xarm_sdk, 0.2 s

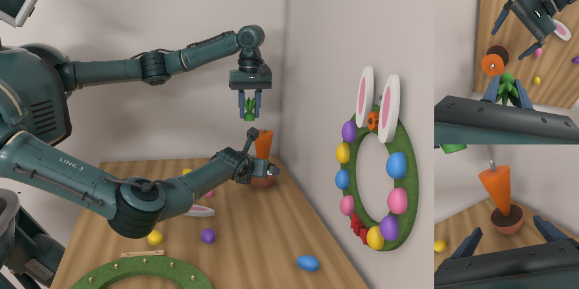R 617 115 874, 45 79 -41, 87 -49 1, 110. L 610 184 1012, 0 0 -100, -100 1 0, 30. Base. Camera 384 -919 1317, 11 94 -33, 99 -12 0
right.set_servo_cartesian([616.9, 114.8, 873.8, 178.2, -66.0, 62.3])
right.set_gripper_position(850)
left.set_servo_cartesian([610.0, 183.6, 1011.6, -179.9, -0.1, -90.4])
left.set_gripper_position(233)
base.move(0.0, 0.0, 0.0)

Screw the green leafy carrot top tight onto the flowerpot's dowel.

right.set_servo_cartesian([617.9, 117.8, 872.8, 178.5, -66.0, 62.0])
left.set_servo_cartesian([610.0, 183.4, 1011.7, -179.8, -0.1, -90.5])
left.set_gripper_position(200)
base.move(0.0, -0.1, 0.0)
